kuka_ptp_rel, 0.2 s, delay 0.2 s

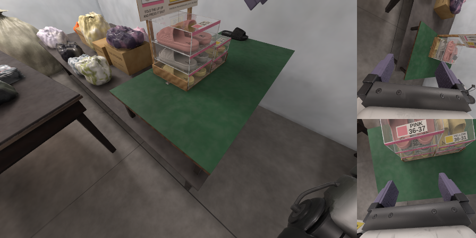R joints -10 132 13 67 -38 73 -23, 511 -560 376, 56 12 -82, 22 -98 0, 92. L joints 129 38 -76 87 104 -91 86, 505 168 444, 55 -33 -76, 30 -77 56, 94. Torso joints 53. Base. Head -36 52. Camera 221 -44 451, 50 -36 -79, -59 -81 0

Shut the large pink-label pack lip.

END
